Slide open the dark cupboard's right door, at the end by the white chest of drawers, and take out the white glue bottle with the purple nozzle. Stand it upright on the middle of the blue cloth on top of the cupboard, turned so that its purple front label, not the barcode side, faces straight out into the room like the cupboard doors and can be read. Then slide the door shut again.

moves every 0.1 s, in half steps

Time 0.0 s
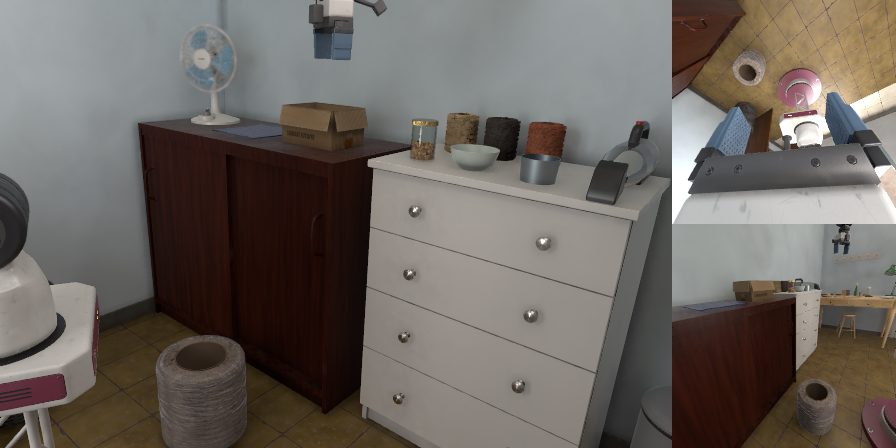C519 R498504532500600500539500408094e367407461

R500500500500500500460
R499506504500500500460
R497516510501498498460
R493534521501498496500
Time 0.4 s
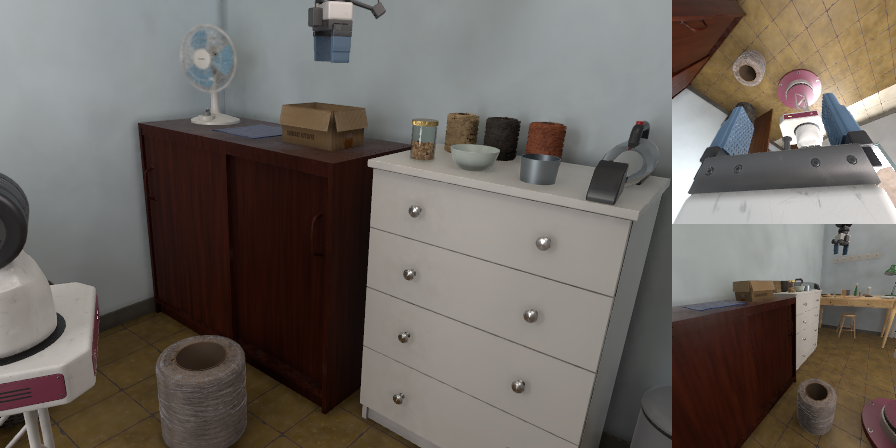C519 R498506533501600500539500408078e367407461

R492552533502496494460
R487570546502496492473
R484582556503494490500
R483592560505494491500
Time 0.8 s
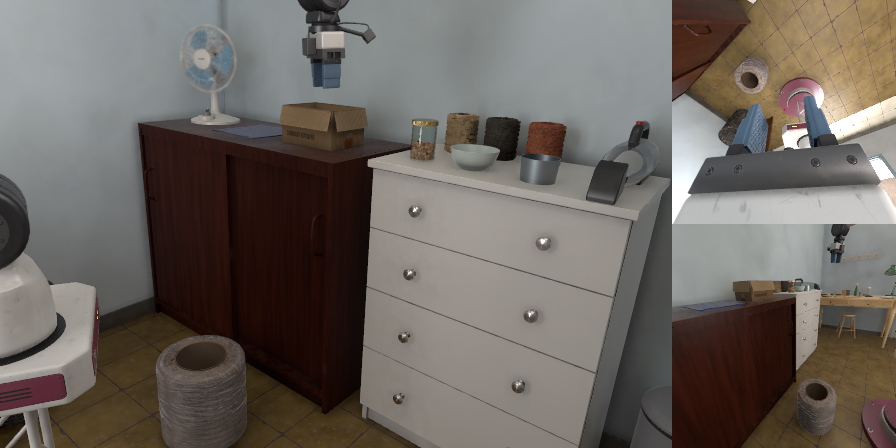C519 R495522543506600502543499410044e371408464

R483592560505494491500
R483594560505494491500
R482592562506494489500
R482594562506494489500
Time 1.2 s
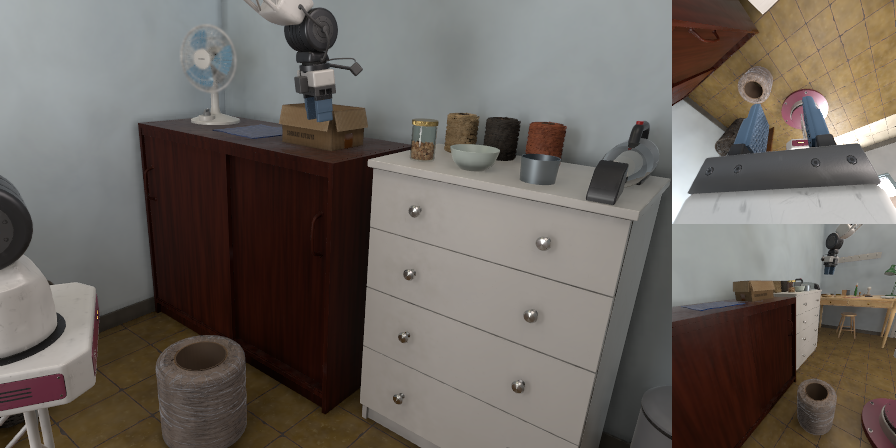C519 R492541556513599506546499411044e377411471

R482592562506494489500
R482594562505494491500
R482592562505496491500
R483594560505496491500
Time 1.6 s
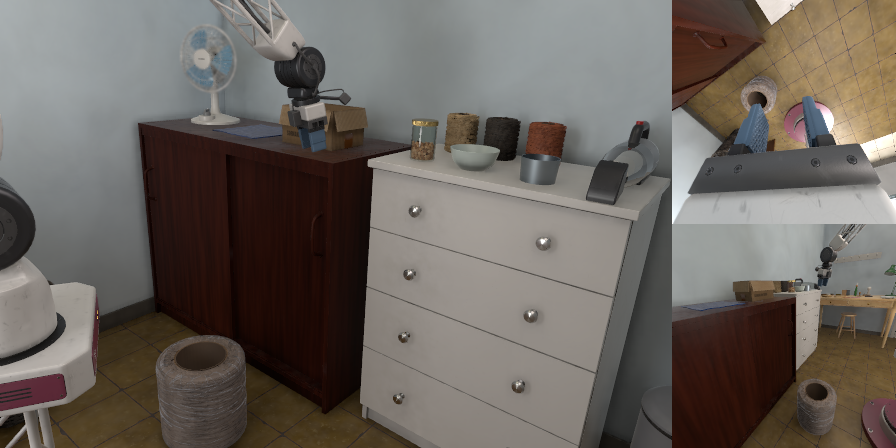C519 R488561569520598509549498413044e385416481

R482592562507494490500
R482594562507494490500
R482592562507496492500
R482592562507496492500
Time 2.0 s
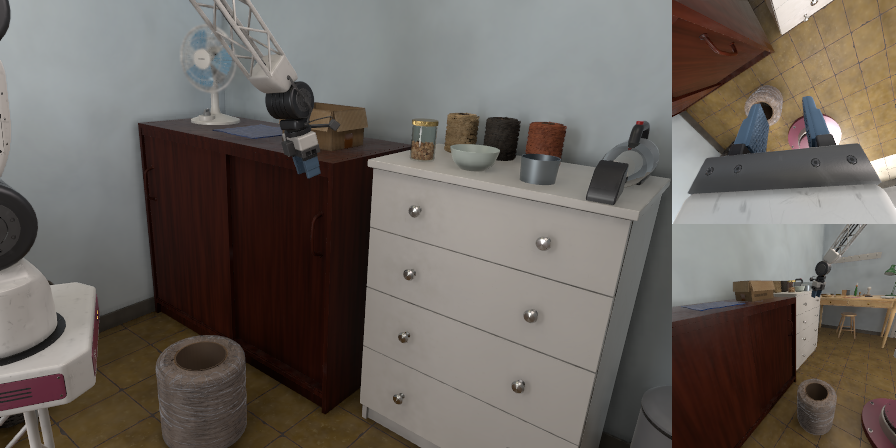C519 R484581582526596514552499415044e392422493

R483594560507494492500
R482594562507494490500
R483594560507496490500
R484592562507496492500
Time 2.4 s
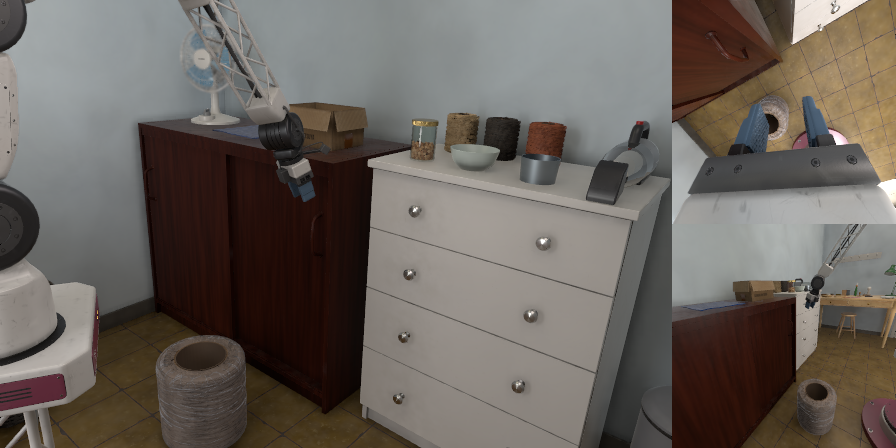C519 R481600595531593520555499417044e399432507

R484592562507496492500
R482592562507496492500
R485592560507496492500
R493586561507498492500
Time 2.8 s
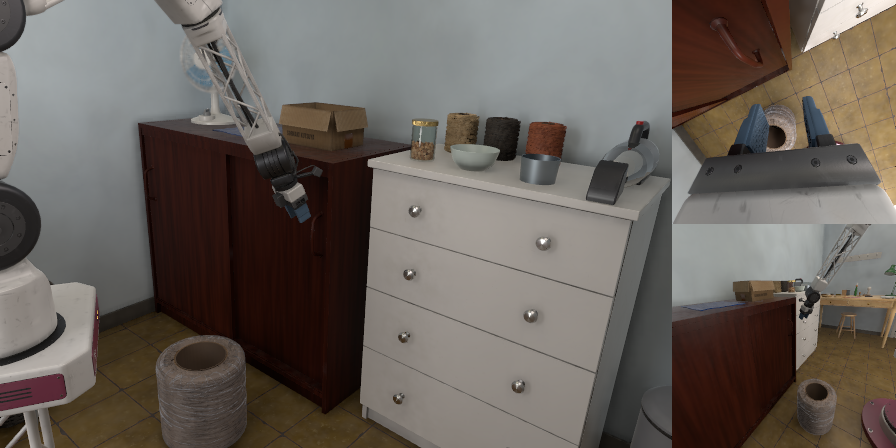C519 R477620608536590525557499418044e402448519

R506576561506498494500
R515564557
R527554555503498497500
R534548553
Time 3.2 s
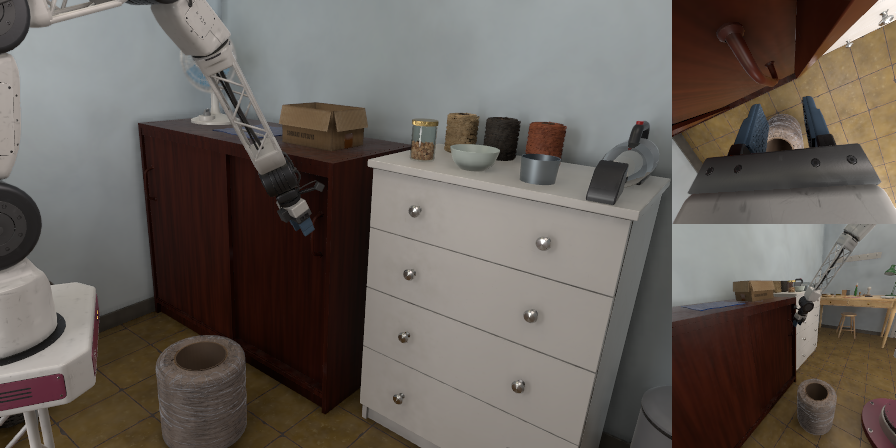C519 R481633620538589527558500419044e405464527

R539540550
R533532540
R525520527
R516510516
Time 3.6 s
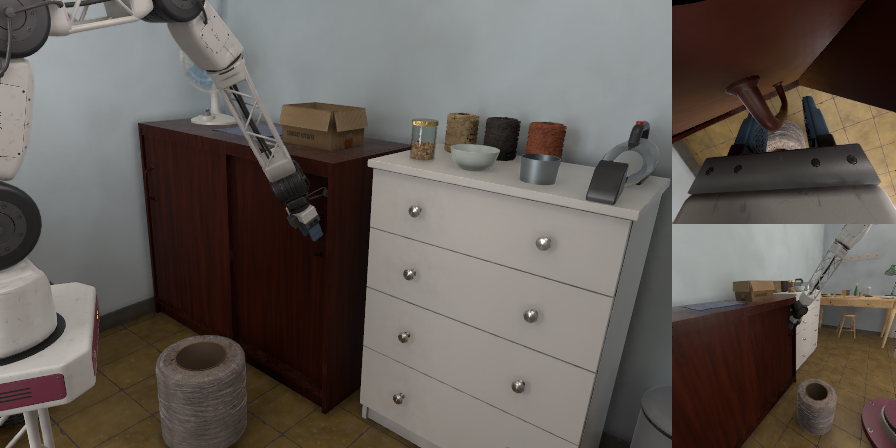C519 R487639627538588527558500419044e410472534

hold
hold
hold
R494502504500500500460
R490502512500500500460
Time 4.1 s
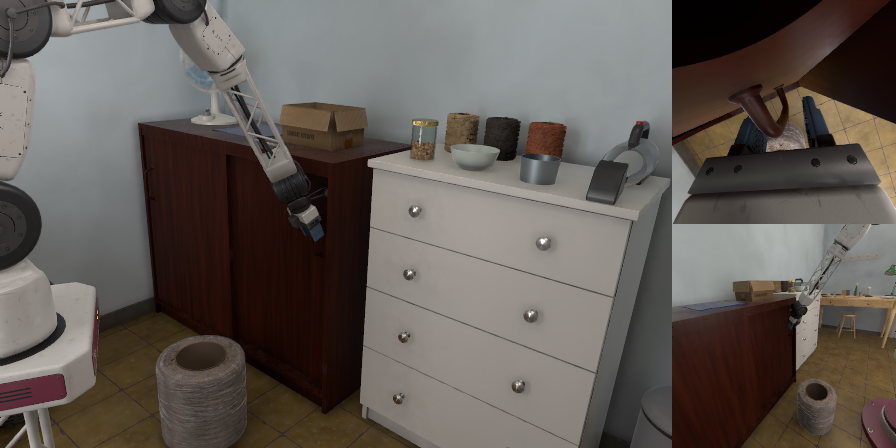C519 R487640628538588527558500419044e411473535

R485502514500500500460
R480502517
R468500528500500500460e483502513
R451500543e474502521
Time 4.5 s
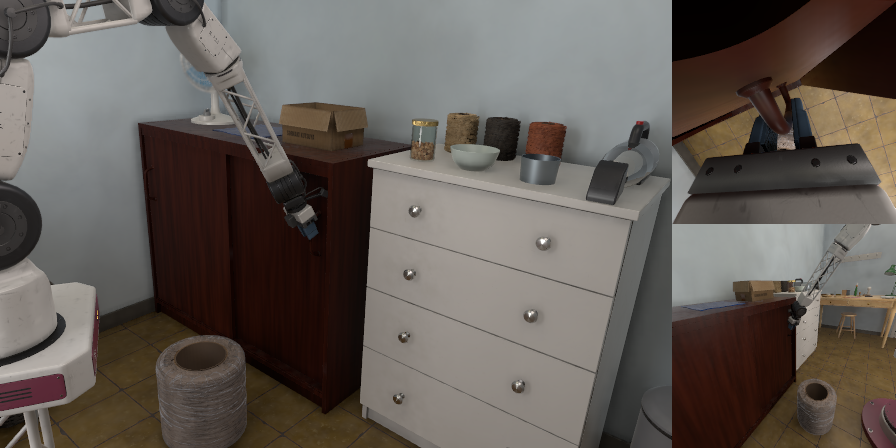C519 R483640631538588527558499419013e408474536

R434500563e466508529
R425500570e461510530
R416500578e458512533
R414500579e457512535
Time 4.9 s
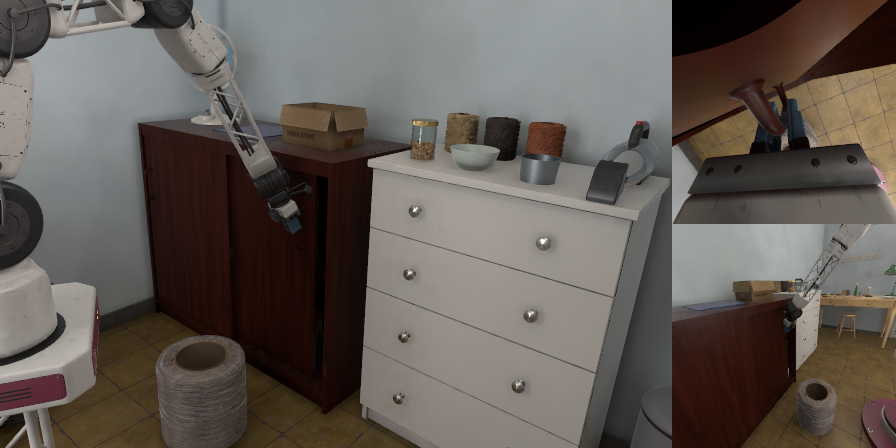C519 R469640642539589525558498418011e401476542

R414500579
R414500579
R414500579
R414500579
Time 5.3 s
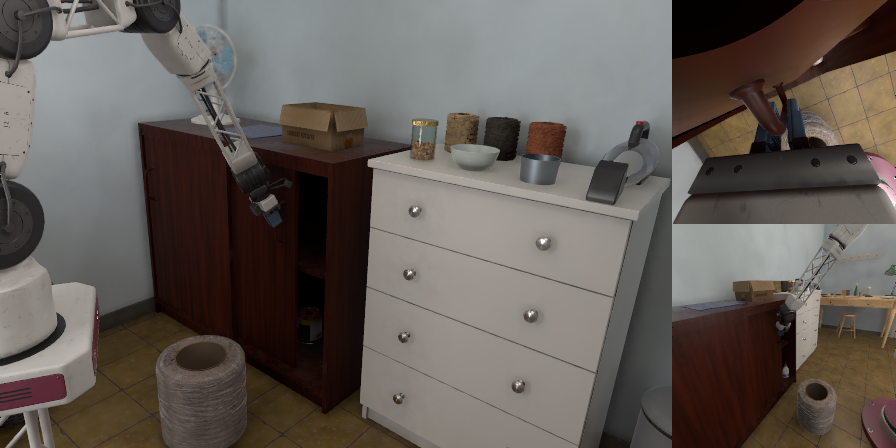C519 R451640657539589525557498418011e392478549

R414500579
R414500579
R416500580
R416500578
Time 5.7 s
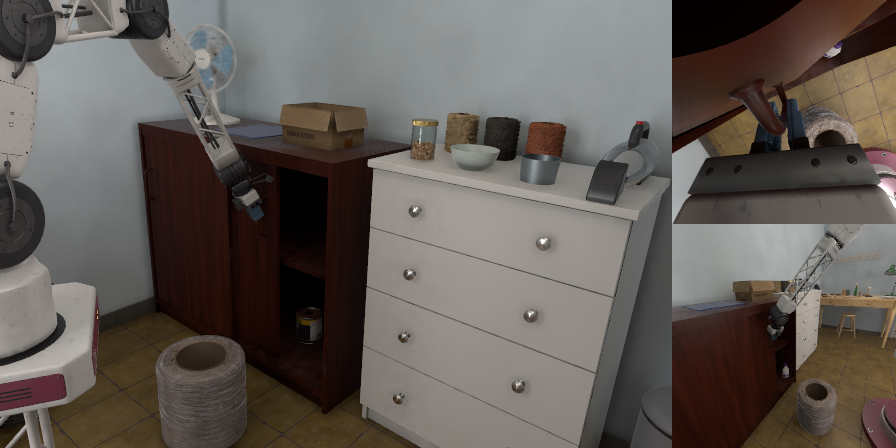C519 R434640671539589525557498418011e383482556

R427500571
R439500560
R456500545
R473500533
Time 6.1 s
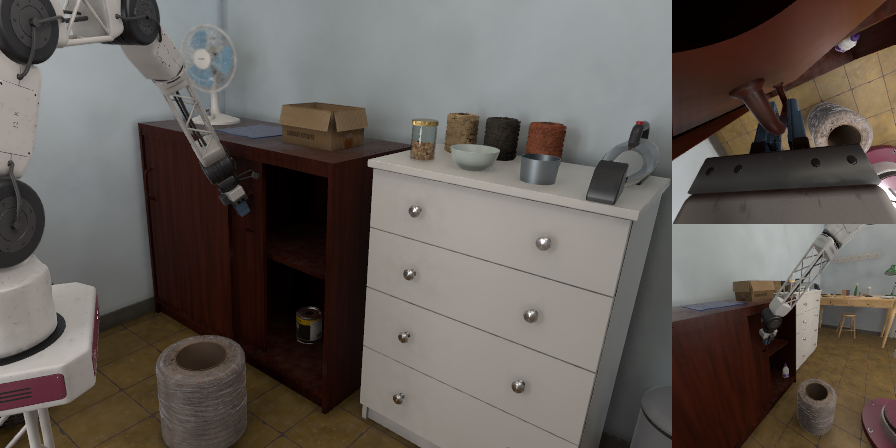C519 R421640681539589525558498419011e376485562

R487500521
hold
hold
hold
R499500510504500501540
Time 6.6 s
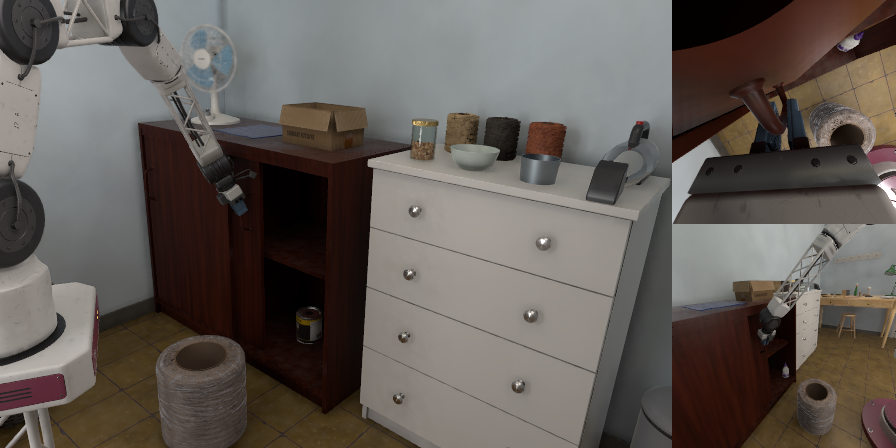C519 R420640683539588526558498418011e376485562

R499500510504500501540
R501500509504500501540
R501500509504498501540
R500500506504498501540
R500500500502500501527
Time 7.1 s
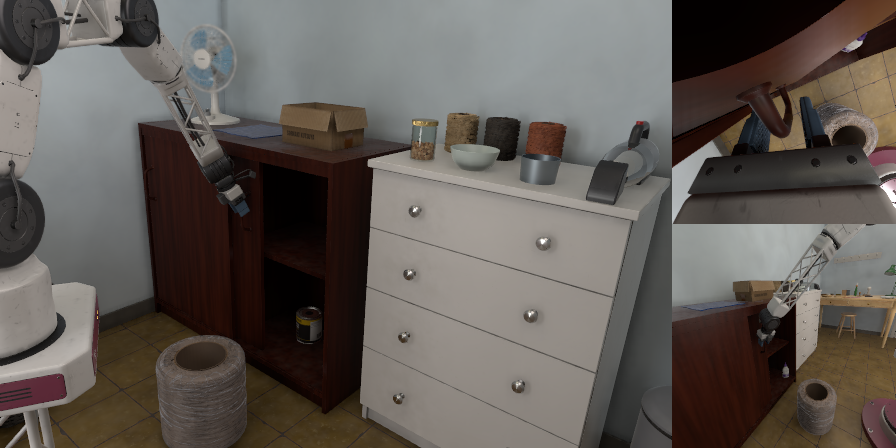C519 R419640684538588527558499419046e376485562

hold
hold
hold
R501500498
hold
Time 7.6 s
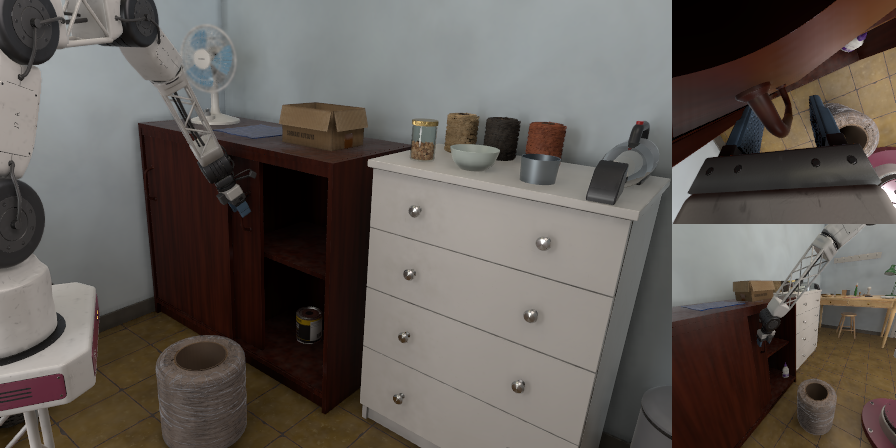C519 R420640684538588527558500419058e376485562

R501500496
R499500496
R493500489
R483502480
